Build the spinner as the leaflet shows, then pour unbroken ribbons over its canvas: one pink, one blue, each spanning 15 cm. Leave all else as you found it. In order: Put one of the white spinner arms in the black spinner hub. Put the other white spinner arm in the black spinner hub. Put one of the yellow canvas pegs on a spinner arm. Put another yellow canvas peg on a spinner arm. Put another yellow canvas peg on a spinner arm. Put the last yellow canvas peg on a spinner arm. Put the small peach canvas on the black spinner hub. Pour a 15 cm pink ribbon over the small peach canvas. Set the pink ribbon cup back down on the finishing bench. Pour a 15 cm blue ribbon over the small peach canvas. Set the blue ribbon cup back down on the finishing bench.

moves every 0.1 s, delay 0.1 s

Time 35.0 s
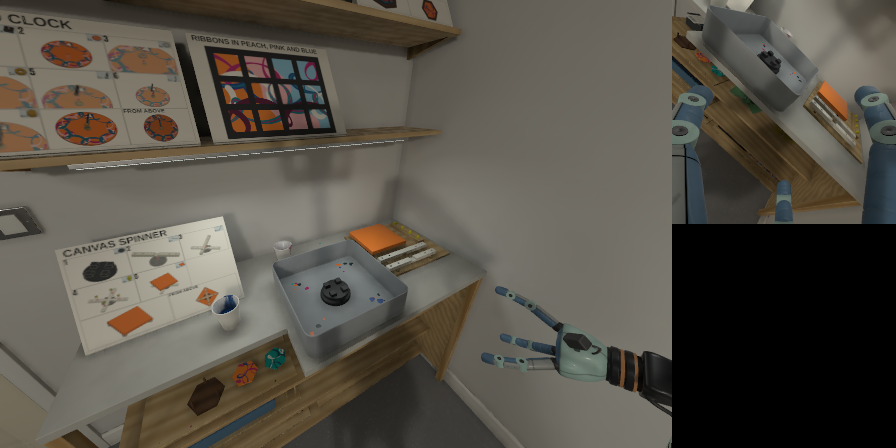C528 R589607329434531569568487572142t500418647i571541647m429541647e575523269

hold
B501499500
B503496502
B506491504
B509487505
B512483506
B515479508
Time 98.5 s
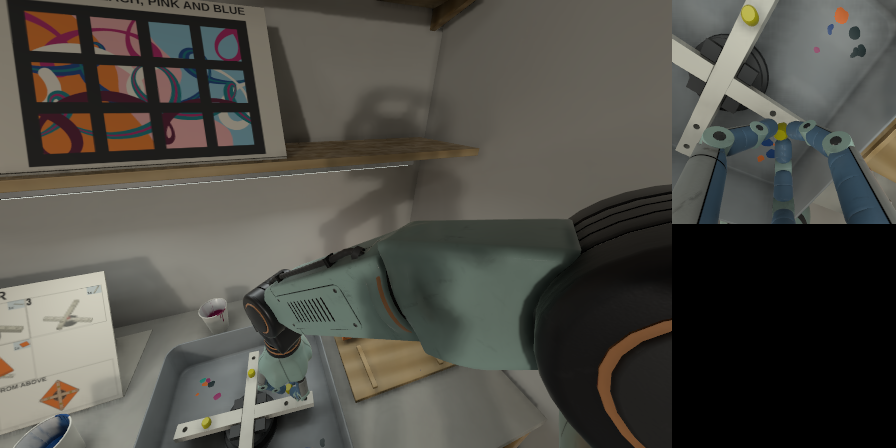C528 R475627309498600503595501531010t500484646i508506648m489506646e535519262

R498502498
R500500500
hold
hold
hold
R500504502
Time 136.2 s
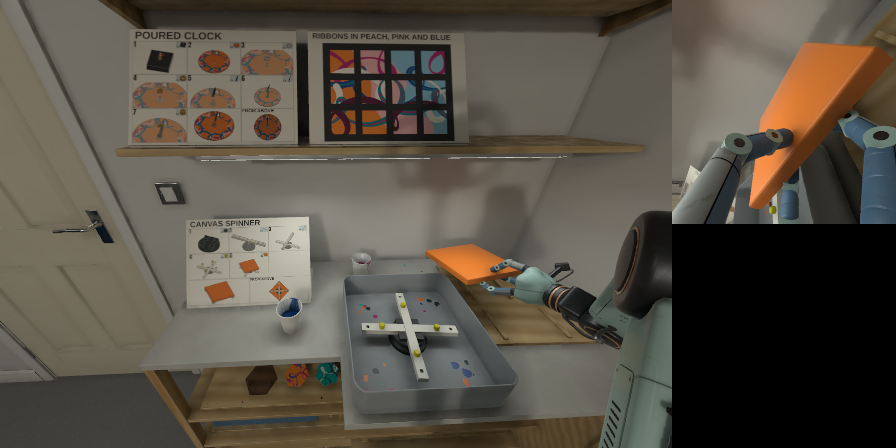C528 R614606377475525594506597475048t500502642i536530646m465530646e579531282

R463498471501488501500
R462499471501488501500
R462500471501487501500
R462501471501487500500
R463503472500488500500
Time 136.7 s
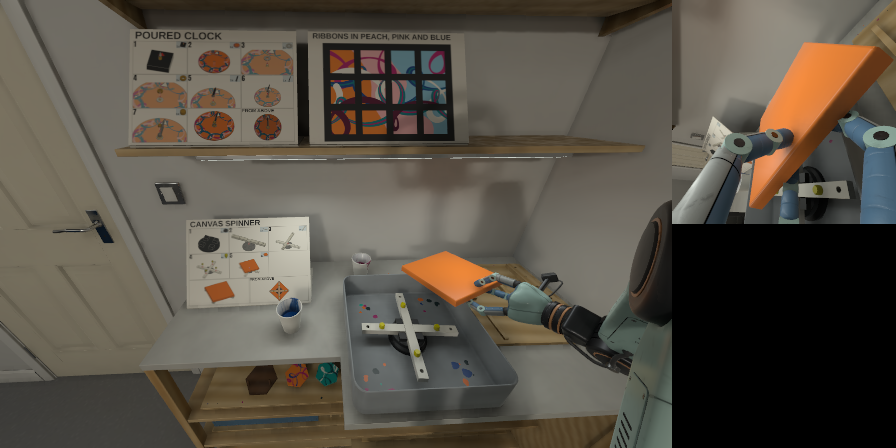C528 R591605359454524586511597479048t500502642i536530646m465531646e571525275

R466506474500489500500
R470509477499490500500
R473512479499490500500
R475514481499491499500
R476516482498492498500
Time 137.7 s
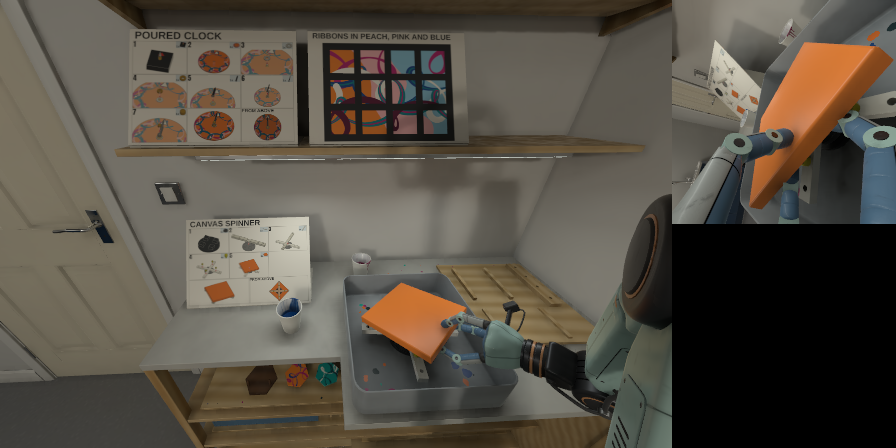C528 R566618340434530569521595478048t500502642i536530646m465531646e568524275

hold
hold
R500500500
R500501500
R501506501500500501500
R501511503
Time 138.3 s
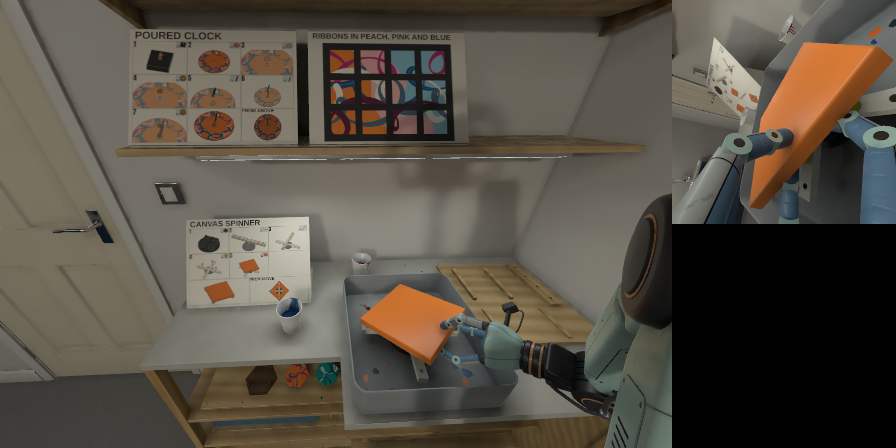C528 R566618340434531569521595478048t500502642i536530646m465530646e568524275

R501512503
R501511500
R501510499
R501509499
hold
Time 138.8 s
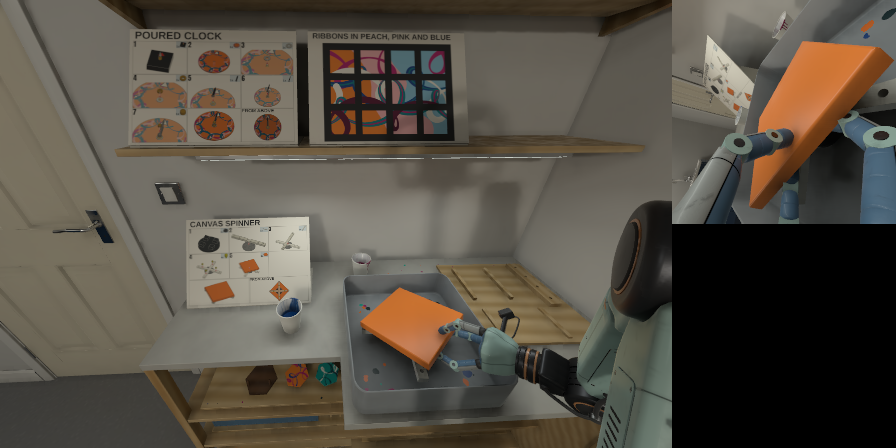C528 R566624340434530569520595477048t500503642i535530646m465530646e573528280

R500502499
hold
R500500500
Rt500498502
Rt500476509
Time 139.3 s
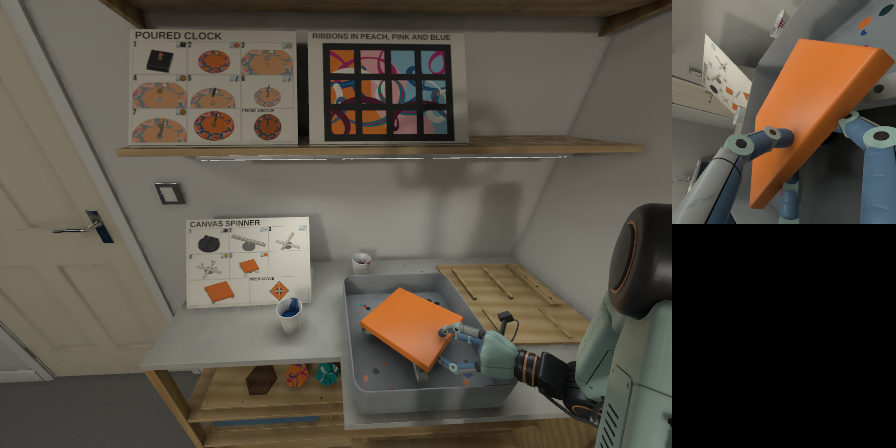C528 R566625340434530569520595477048t500503642i535531646m465530646e574528281

Rt500479507
Rt500484502
Rt500482501
Rt500476502
Rt500473502
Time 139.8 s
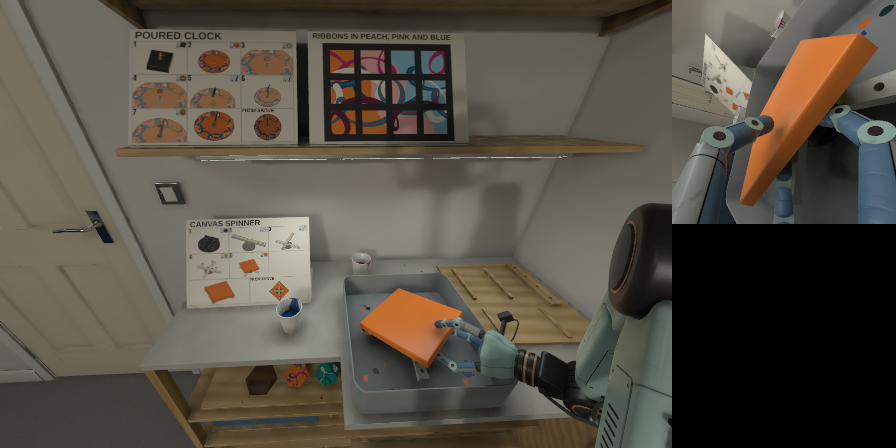C528 R566625340434530569520595478056t500472650i535519646m465520646e574528281

Rt500474499
Rt500478497
hold
hold
R500502500497500498500
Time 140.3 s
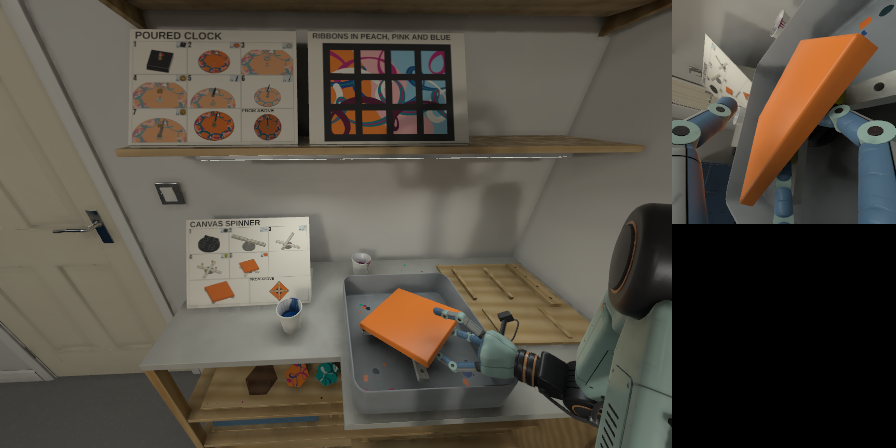C528 R566625340434530569520595478079t500438649i535519646m465520646e574528281

R501504500495500495500
R501505499493500493500
R501506499491500492500
R500508499490500490500
R500509499489500489500
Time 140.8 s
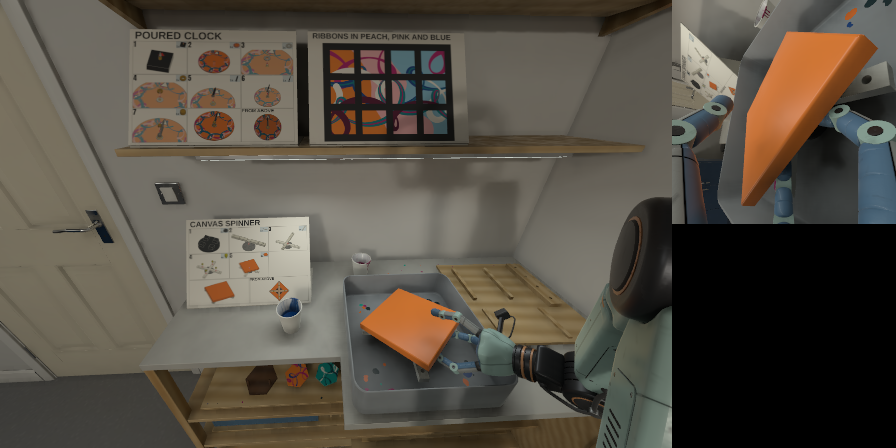C528 R567629340438545564531589466080t500437648i535519646m465520646e567525276

R501509499489500490500
R501509499489500490500
R501507499491500491500
R500506500493500493500
R501506500495500495500
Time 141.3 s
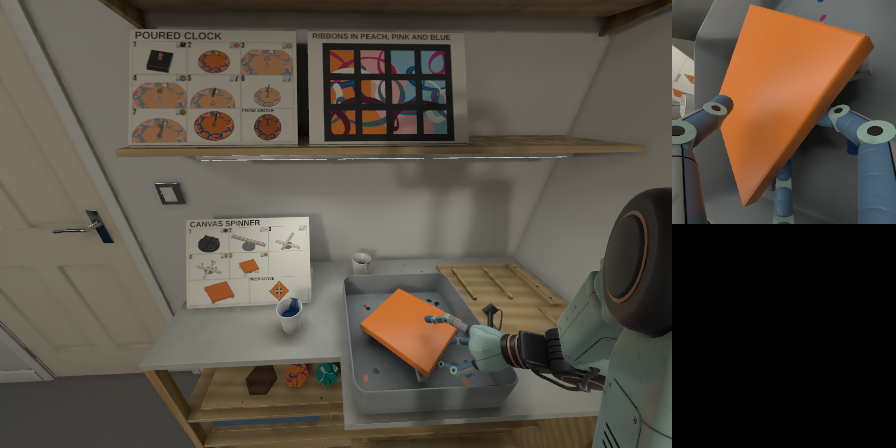C528 R567634339448566554545575451079t500437648i535519646m466519646e561522273

R500506500496500497500
R500507500
R500507499
R503505497
R506502494
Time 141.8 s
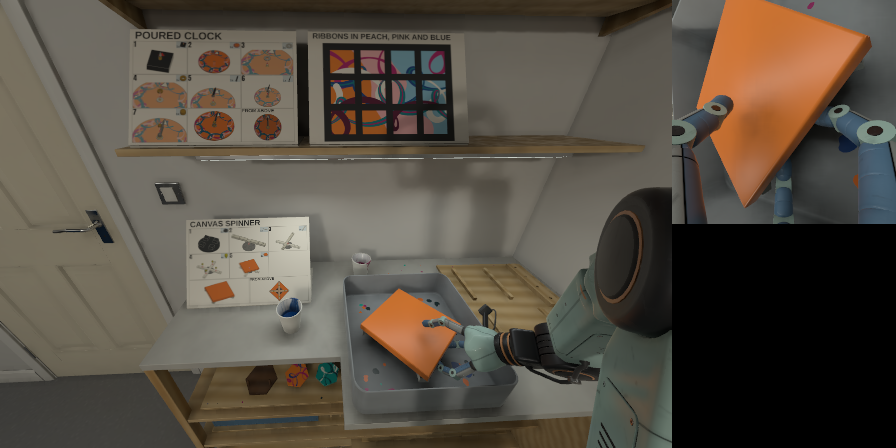C528 R568637339451571551548571448079t500437648i535519646m466519646e561522274

R508498491
R508495491t500504500
R505496495t500506499
Rt500507499
hold
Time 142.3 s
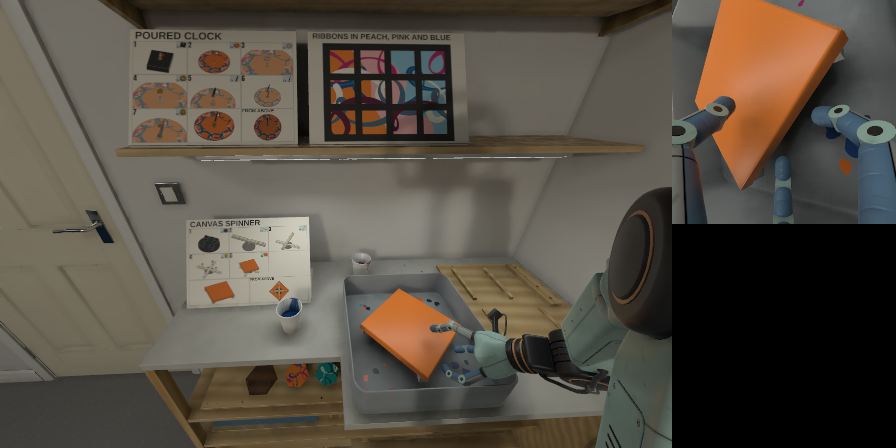C528 R571637335451571551548571448076t500442648i535519646m466519646e562522273

Rt500503499
R500498499t500502499i511508500m488508500
R502490497
R504480495t500501500
R503471497i504503500m496503500
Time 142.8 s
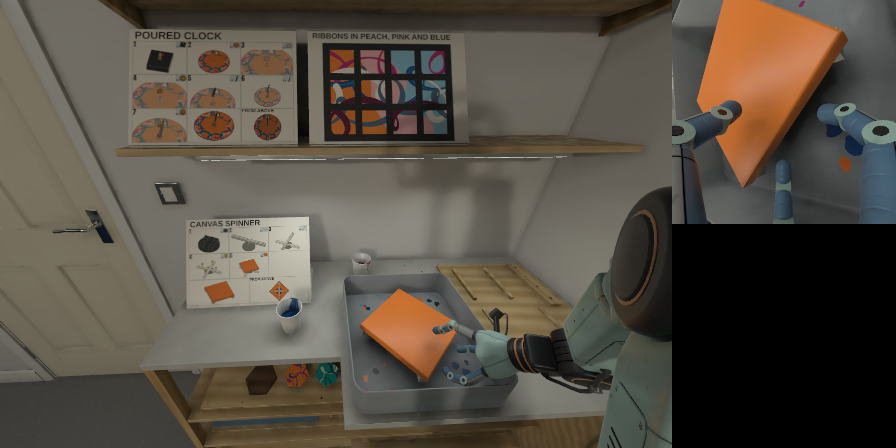C528 R571635335451571551548571448085t500446646i542524646m458524647e561521271

R500466503499499499500
R492469517498495498500
R483476531497491497500
R478484541496489496500
R476489545496489496500
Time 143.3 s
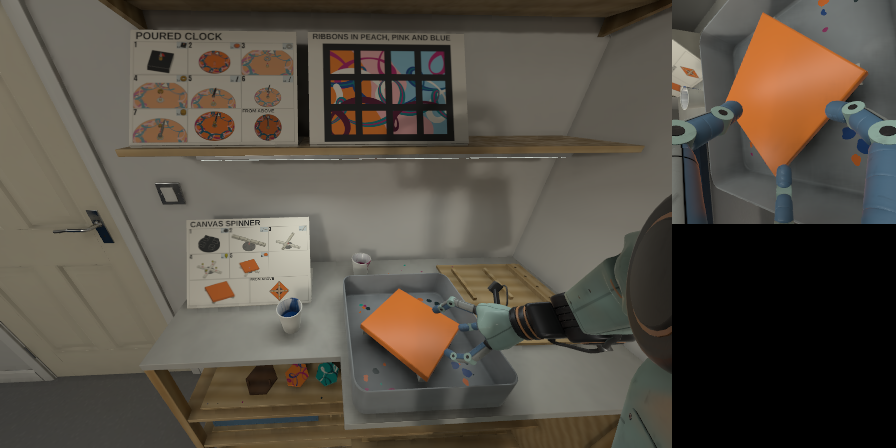C528 R567618343449575543555567450091t500447647i546527646m454527647e553519266

R477493545497489495500
R476495547497489494500
R476497547497490493500
R476497547498490492500
R476497546499491492500
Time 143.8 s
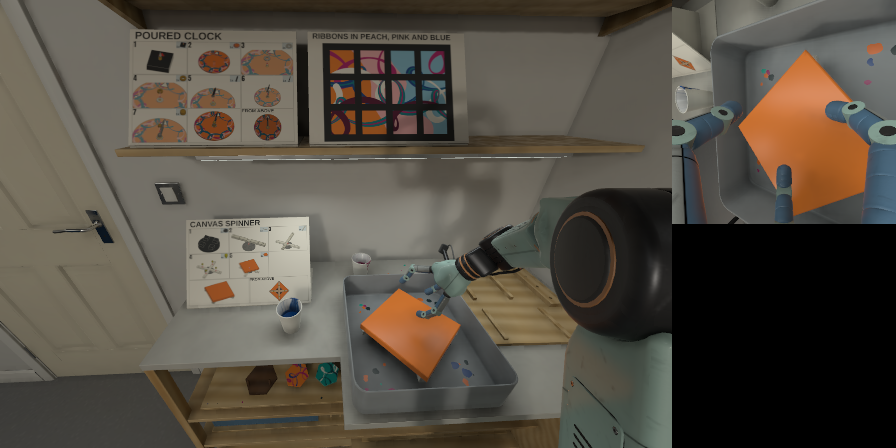C528 R554615368452583527572555458091t500447647i546527646m454527647e555525281

R475497546500492491500
R475498546502493490500
R475497546503494490500
R475497546504495489500
R475498546505495489500
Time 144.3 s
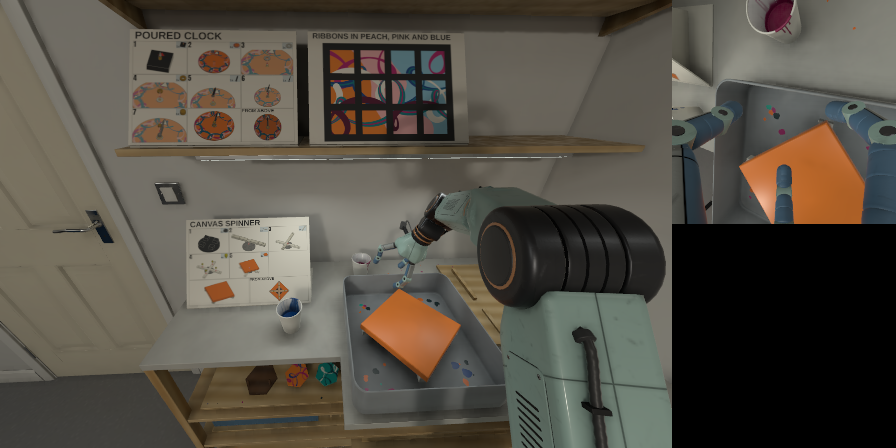C528 R540614393464591521586541470091t500447647i546527646m454527647e551537298

R475498545507495488500
R477498543510496488500
R479501539512498489500
R482505533512499491500
R488510526509499493500
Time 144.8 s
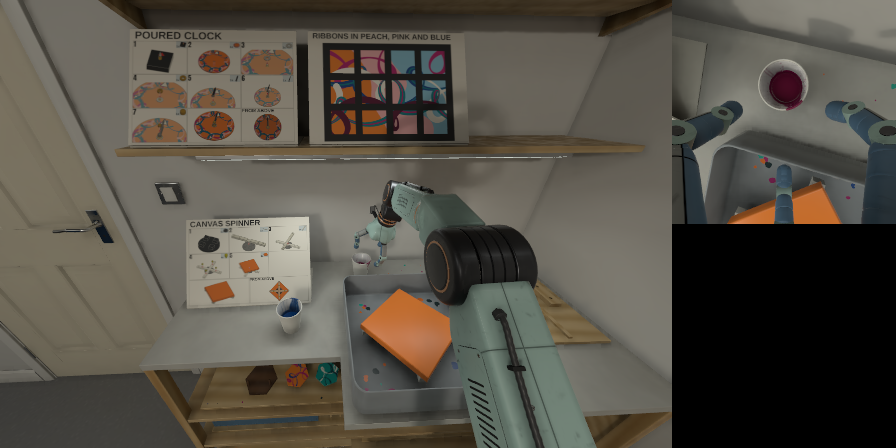C528 R529613414481593531595525480091t500447647i546527646m454527647e545548308

R493513518506500496500
R497510509
R500503503502500500500
hold
hold
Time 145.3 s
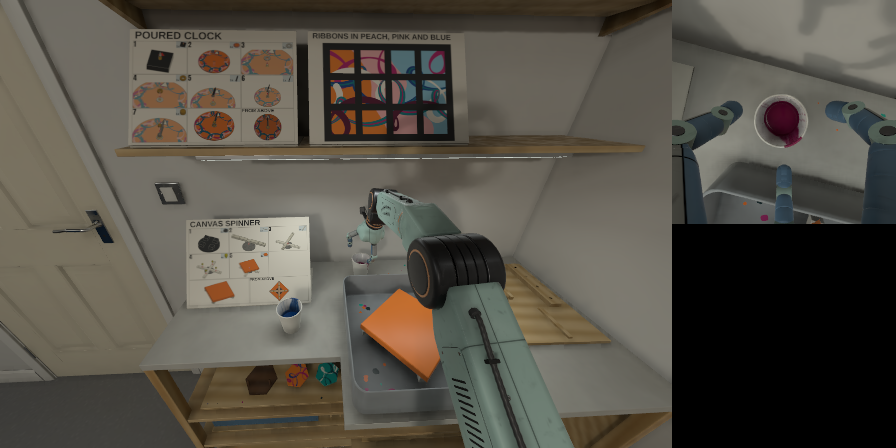C528 R525617423487591540596521483091t500447647i546527646m454527647e542553312

hold
hold
R500501499
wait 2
R501500500
hold
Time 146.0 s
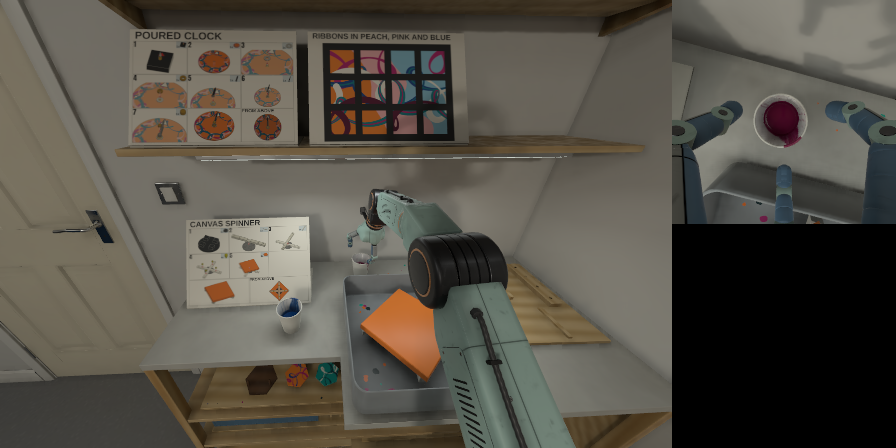C528 R526618423487591540596521483091t500447647i546527646m454527647e542552311

hold
R497509502
R495518504500499500500
R496524504
R497525503
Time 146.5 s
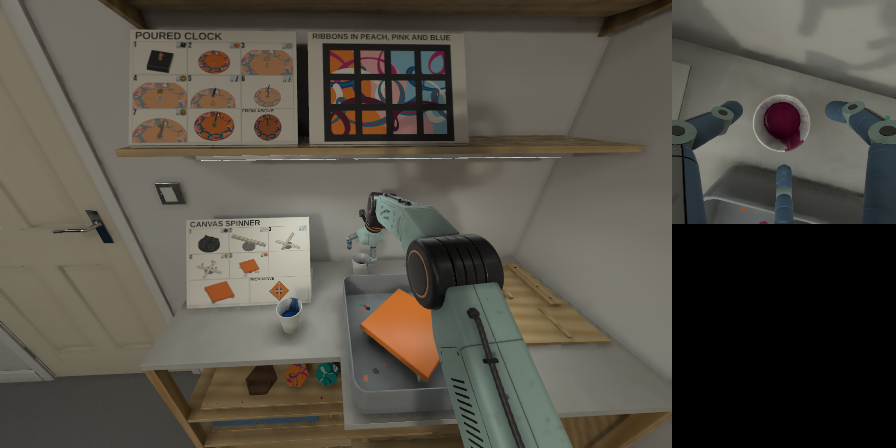C528 R525621423487591540596521484091t500447647i546527646m454527647e541554313

R498525502
R499524501
R499522501
R499517501
R500510500
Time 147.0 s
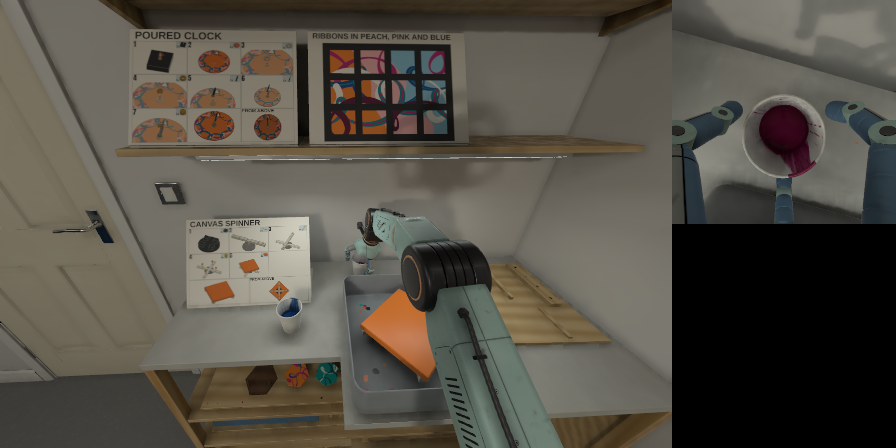C528 R524635425487591540596521484091t500447647i546527646m454527647e541558315

hold
hold
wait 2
Rt500505500i496497500m504497500
hold
Rt500505500i496497500m504497500
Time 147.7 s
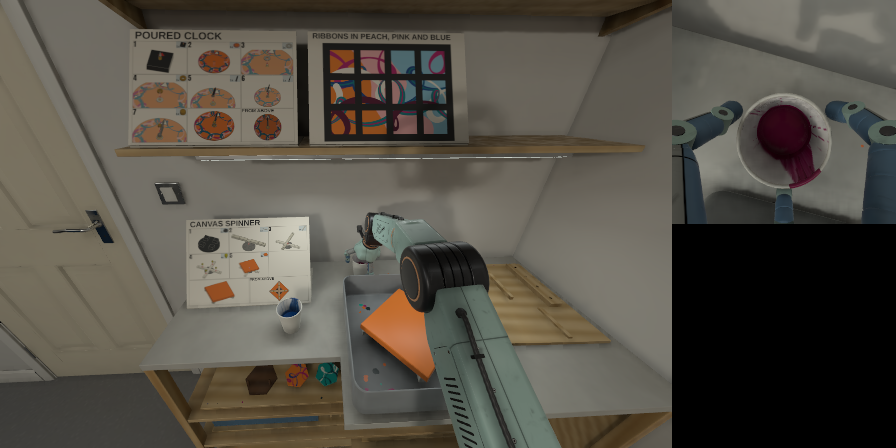C528 R524637425487591540596521484086t500449647i544526646m456526647e541559316

Rt500505500i495498500m504498500
Rt500505500i495498500m504498500
Rt500505500i496498500m504498500
Rt500505500i496497500m504498500
Rt500505500i496497500m504498500
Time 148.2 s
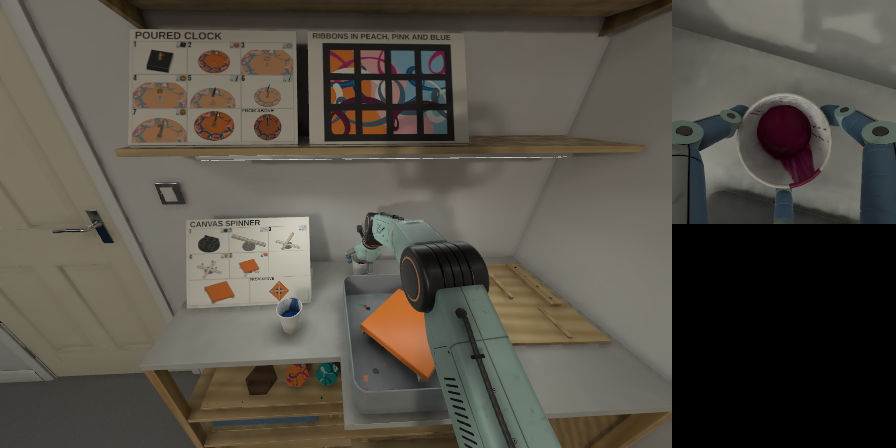C528 R524637425487591540596521484074t500456647i539523647m461523647e541559316

Rt500505500i496497500m504498500
Rt500501500i496498500m504498500
Rt500499500i500501500m504497500
Rt500501500i499499500m501499500
Rt500506499i495497499m504498499
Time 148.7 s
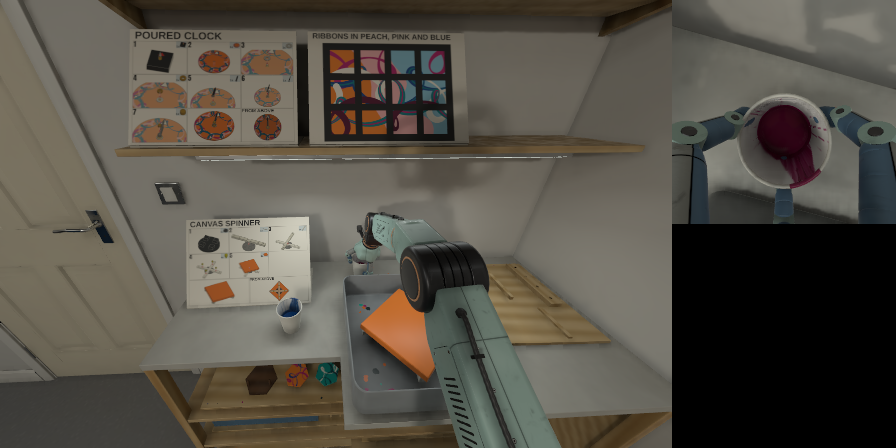C528 R524637425487591540596521484066t500459647i536521647m465520647e541559316

Rt500510498i490494498m509495498
Rt500511498i487492497m511494497
Rt500509498
Rm511494497
Ri489493497
hold
R500499499
R501491497
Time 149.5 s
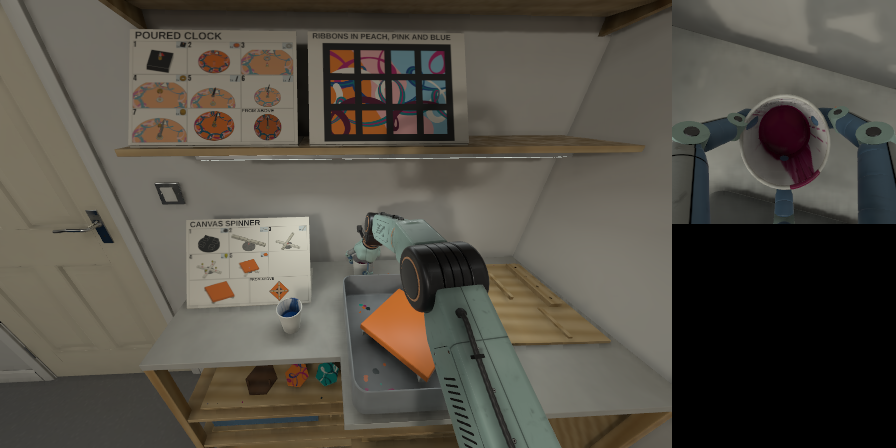C528 R524637425487591540596521484061t500463646i533519646m466520646e541559316

R503480494
R505470490499498500500
R507465487497497499500
R511463483495494498500
R514462479493490497500
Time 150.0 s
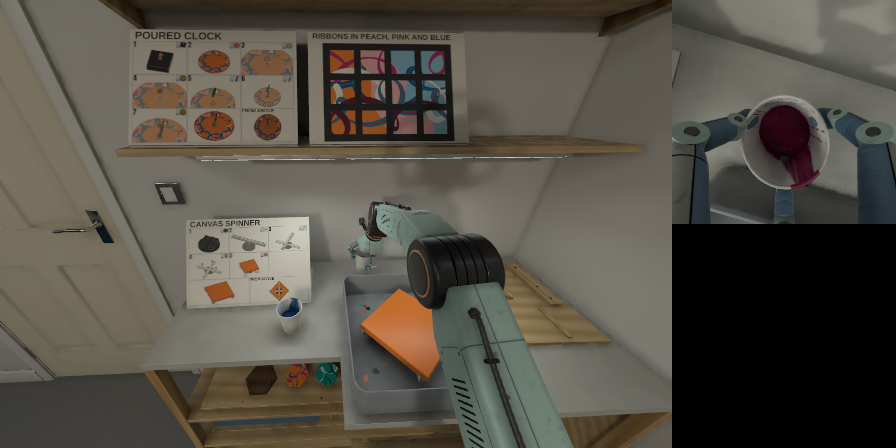C528 R526623419487592537597520487060t500463646i533519646m466520646e543550310

R516464477491487496500
R516469476491486496500
R517480475493485496500
R518490474494483496500
R519496474494483496500
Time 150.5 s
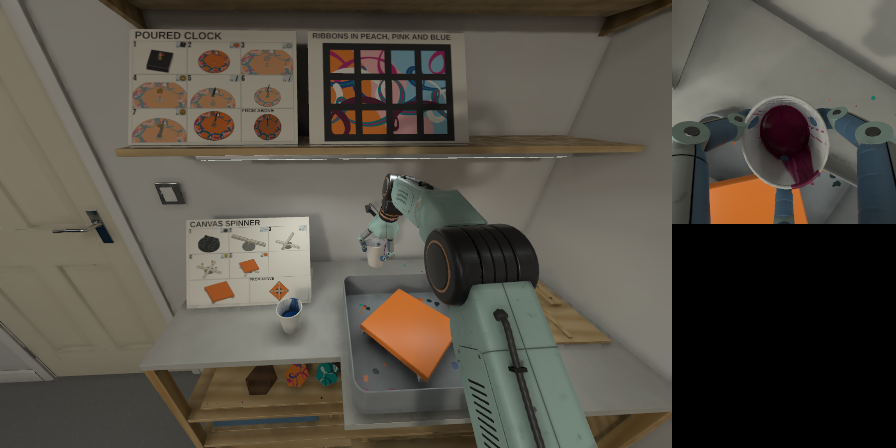C528 R534609407486596523599513507060t500463646i533519646m467519646e546545306

R518499475495483496500
R517501475495484495500
R516501476494485493500i491495498m511493497
R514503478494486491500
R512505481493487489500
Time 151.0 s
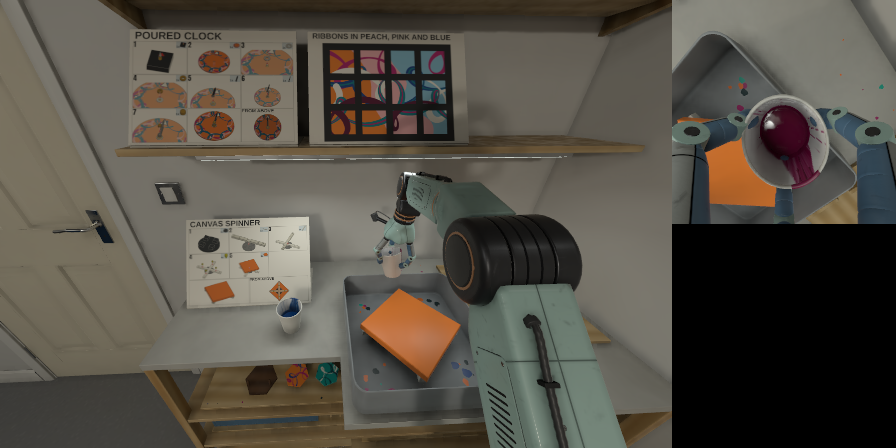C528 R544608393490599510593506537059t500463646i533519646m467519646e548539300

R509506483493489487500
R508506485493491486500
R508507485493491486500
R507507485493491486500
R507507485494491486500
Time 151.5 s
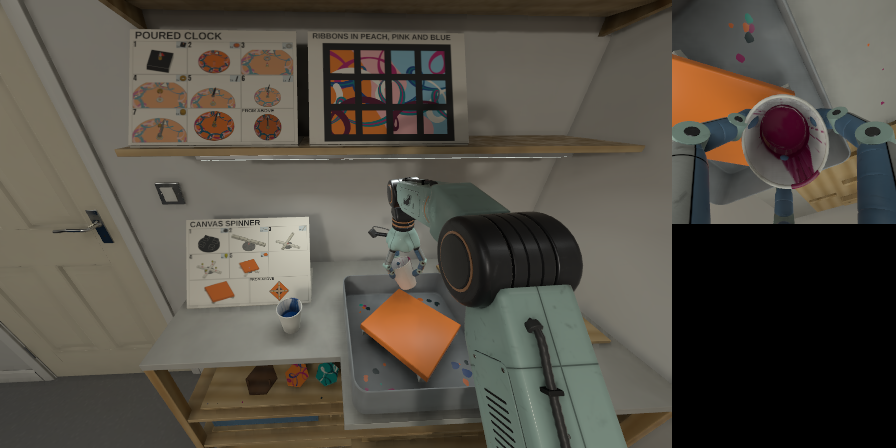C528 R551612382515599497581489557059t500463646i533519646m467519646e544538298

R507507485494491486500
R507507485494491486500
R507507486494492487500
R506506488494493488500
R505505490495494490500
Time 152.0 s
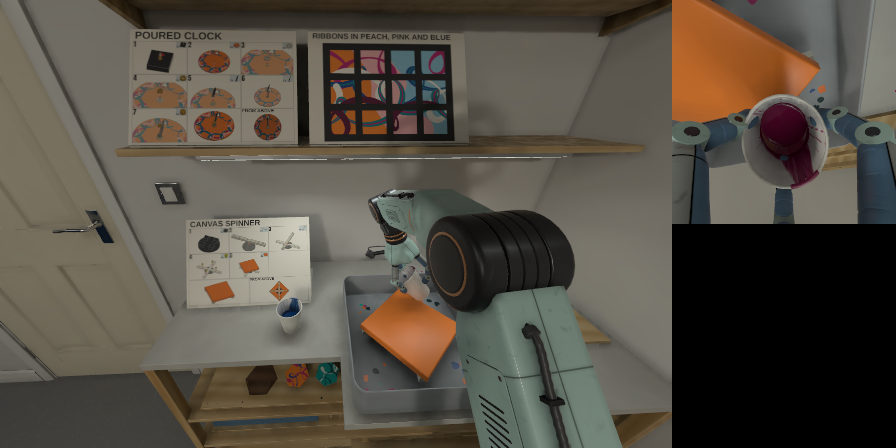C528 R555616375538592491568478570059t500463646i533519646m467519646e541537297

R502504494497497492500
R499503498498499493500
R498502500498500494500
R498502501499500495500
R499501500499500496500i491497498
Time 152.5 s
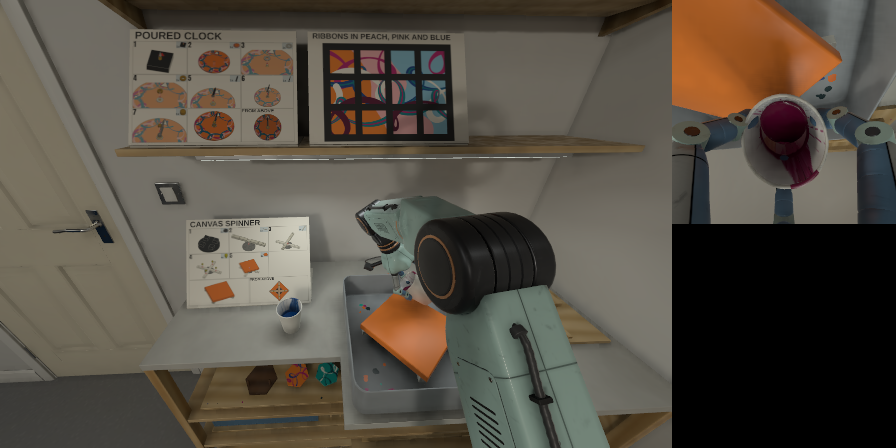C528 R556617372552584488560473575059t500463646i533518646m467519646e538538298

R500501500499500497500
hold
hold
hold
hold
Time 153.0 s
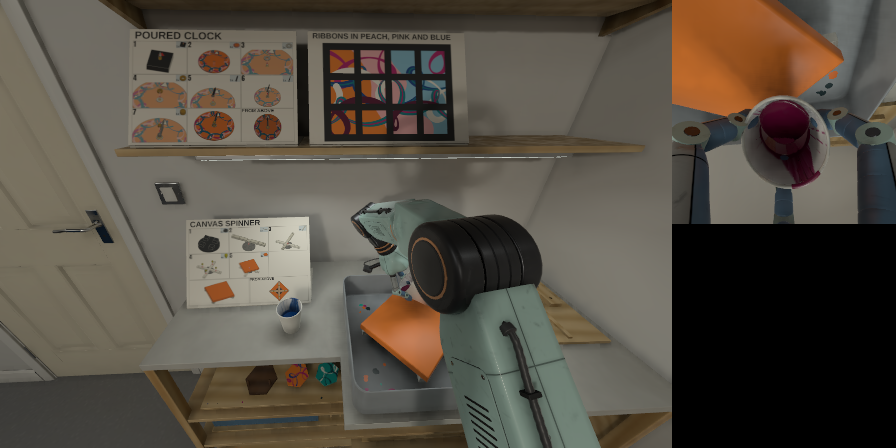C528 R556618372556582487559471576059t500463646i532520646m467519646e537539299

hold
Ri492494498
hold
hold
hold
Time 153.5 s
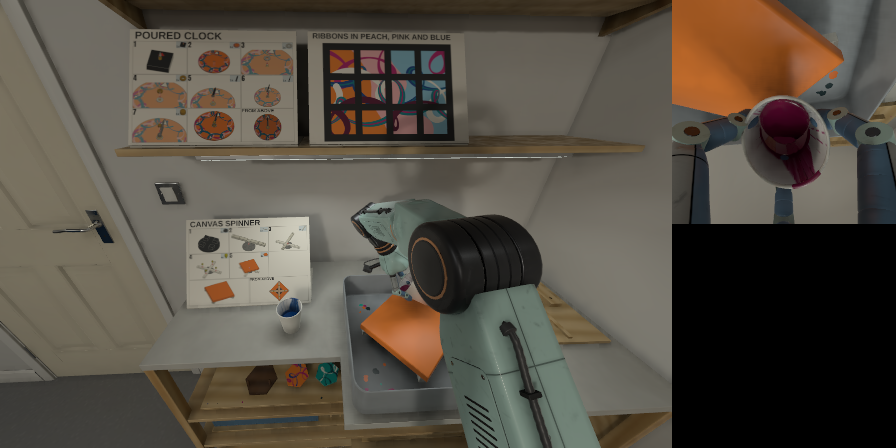C528 R556618372556582487559471576059t500463646i532519646m467519646e537539299

hold
hold
hold
hold
hold
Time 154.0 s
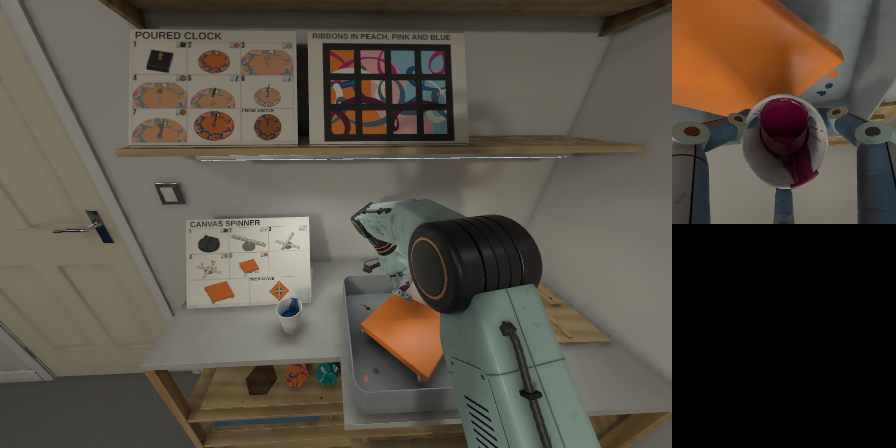C528 R556618372556582487559471576059t500463646i533518646m467519646e537539299

hold
R497500498500500499500
R495500497500500497500
R496500498i491497498
R498501499500500498500
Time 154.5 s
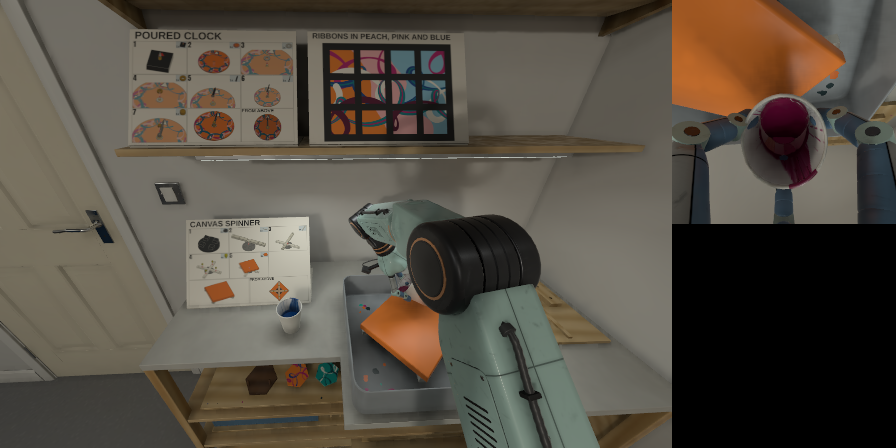C528 R555618371558581487558470576059t500463646i533518646m467519646e536539299

hold
hold
hold
hold
hold
